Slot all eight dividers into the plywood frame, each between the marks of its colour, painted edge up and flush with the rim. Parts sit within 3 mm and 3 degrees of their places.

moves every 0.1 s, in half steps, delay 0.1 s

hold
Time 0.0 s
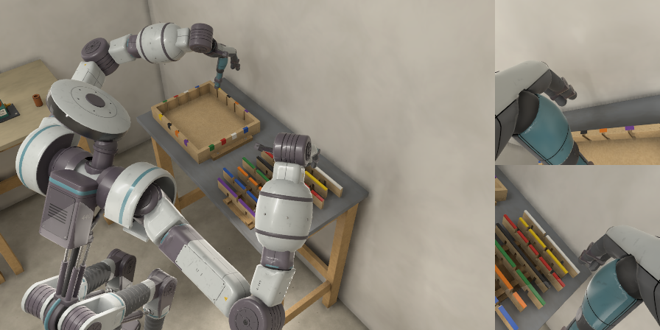C546 R534771494500600500549500587119t521486652i530630654m506630655e500794392 L473783645501600500451500413119t522514652i530370654m506370654e351762647

hold
Li501500500m501500500
Li503500500m502500500
Lm503500500
Li503500500
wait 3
L500502500i500501500
L500512500t500497501i500506501m500504500
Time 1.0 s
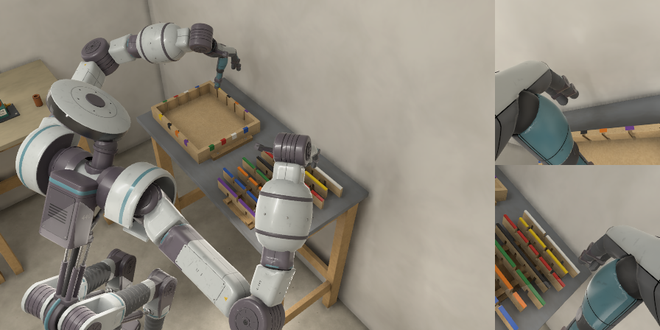C546 R534771494500600500549500587119t521486652i530630654m506630655e500794392 L473783645501600500451500413119t522514652i534371654m509370654e351762647

L500520500t500493501i500510501m500507500
L500516500t500490501i500511500m500510500
L500506500t500489501i500511500m500511500
Lt500490500i500510500m500511500
Lt500489500i500510500m500511500
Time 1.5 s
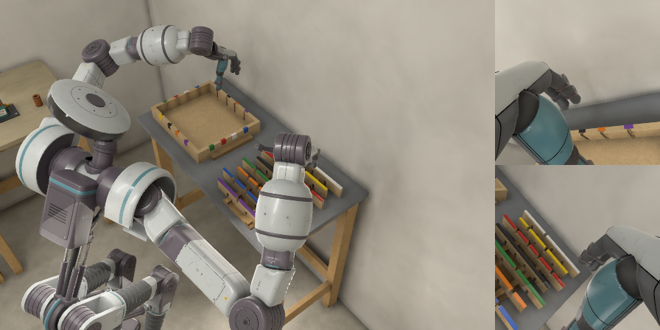C546 R534771494500600500549500587119t521486652i530630654m506630655e500794392 L473786645501600500451500413101t522504653i534384654m509380654e351764647

Lt500489500i500511500m500511500
Lt500489500i500511500m500511500 B499500498
Lt500489500i500511500m500511500 B496499488
Lt500490500i500511500m500511500 B491499472
Lt500491500i500511500m500511500 B486498456
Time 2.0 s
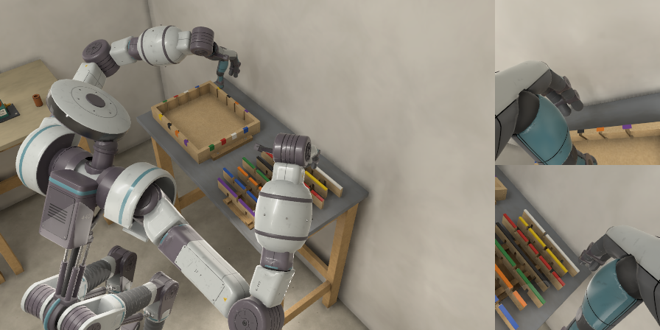C546 R534771492500600500550500586119t521486652i530630654m506630655e499794390 L474786644501600500450500413068t522487653i534401655m509397654e353764647

Lt500491500i500511500m500512500 B482498444
Lt500491500i500511500m500512500 B479497435
Lt500490500i500511500m500511500 B478497430
Lt500490500i500505500m500511500 B478497430
Lt500489500i500506500m500505500 B479498434
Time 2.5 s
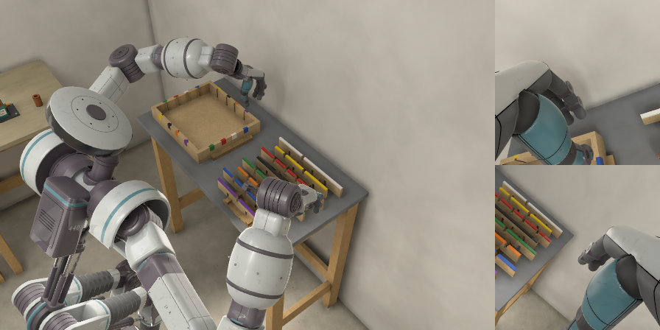C546 R527771446500600500567500574119t521486652i530630654m506630655e472794355 L501786607500600500433500426036t522473654i534418655m509415655e383764636

Lt500490500m500505500 B482498442
Lt500495499i500505499m500503499 B486498454
Lt499500500i500501500m500501500 B490499470
Lt499498500m500501500 B495500486
Lt500492498i499503499m500503499
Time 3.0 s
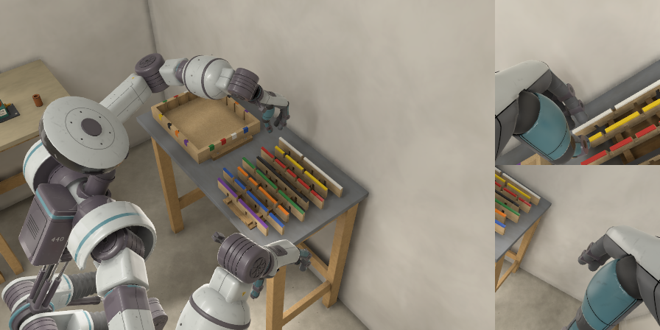C546 R513771406500600501580499560119t521486652i530630654m506630655e441794327 L518786569500600500420500440018t522462653i534425654m509423654e408763621

Lt500499500i499500500m501500500
Lt501500500i500499500m501500500
Lt500502501i501498501m500499501
hold
hold
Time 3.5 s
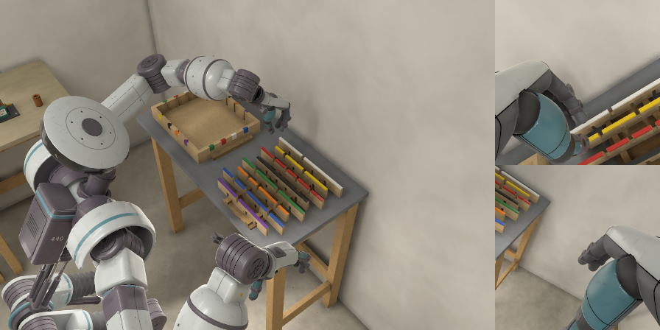C546 R513771406500600500581500559119t521486652i530630654m506630655e441794327 L519786569500600500420500440016t522460653i533424655m509424654e408764621

hold
hold
L509516493
L517532481
L528552472
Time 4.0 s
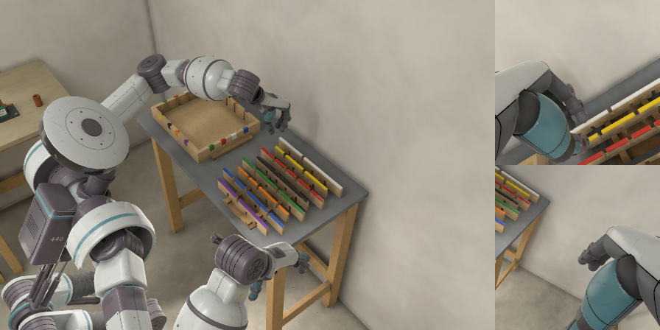C546 R512770406500600500581500559119t521486652i530630654m506630655e441794327 L519787568501600500420500440016t522460653i534424655m509424655e409764620

L535566466
L544580459e542530471
L548586454
L542578457
L535566464500498500500
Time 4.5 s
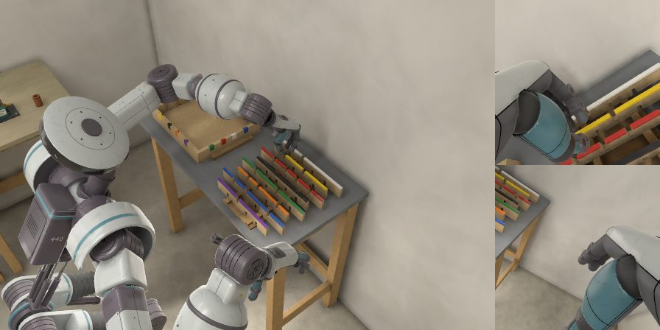C546 R513771406500600500581500559119t521486652i530630654m506630655e441794327 L529805559500600500420500440015t522460653i534424655m509424655e419772614

L525546476
L516532484
L509516493
hold
hold
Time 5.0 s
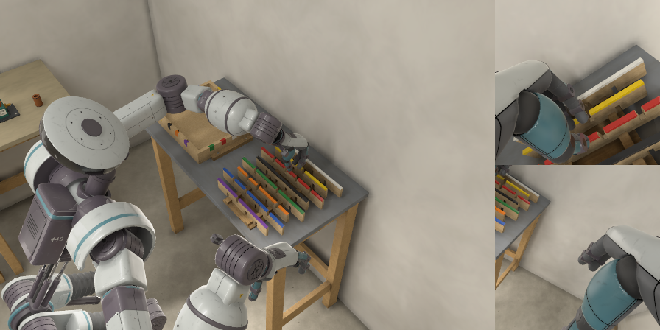C546 R513771406500600500581500559119t521486652i530630654m506630655e441794327 L535817553499600500420499440015t522460653i534424655m509424655e425779609

hold
L497512507e493500507
L494524513
L492534517
L493540519500500498500
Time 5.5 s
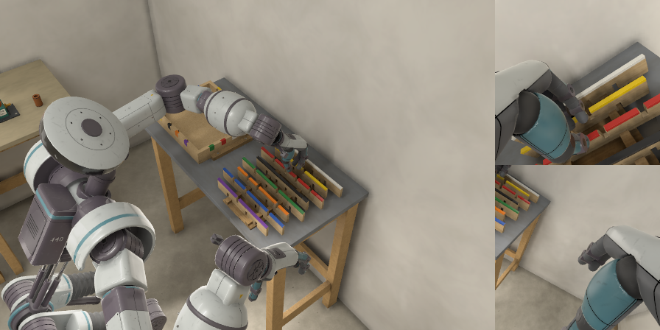C546 R513771406500600500581500559119t521486652i530630654m506630655e441794327 L535820554500600500420500440015t522460653i534424655m509424655e424779610

L496540513
L499532506
L498520498
L495512495
L493506493e496496503
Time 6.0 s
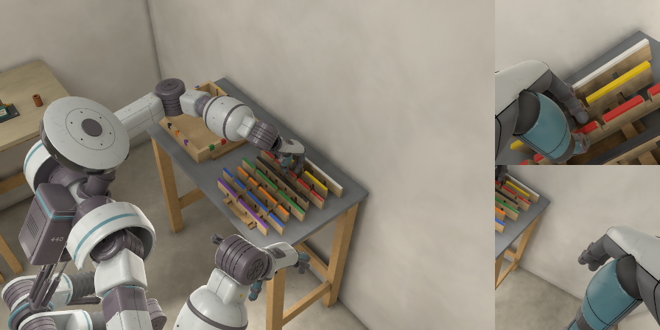C546 R513771406500600500581500559119t521486652i530630654m506630655e441794327 L534828556501600500420500440015t522460653i534424655m509424655e421785612

L491504493
L493506497
L498514498
L500514500
L500510500
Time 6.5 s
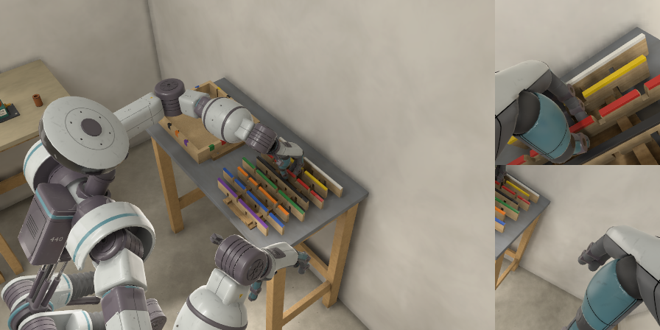C546 R513771406500600500581500559119t521486652i530630654m506630655e440794327 L532830555501600500420500440015t522460653i534424655m509424655e421785613

L500504500
hold
hold
L505500503t500496500i500505500m500504500
L509500507t500495500i500506500m500505500
Lt500495500i500507500m500506500
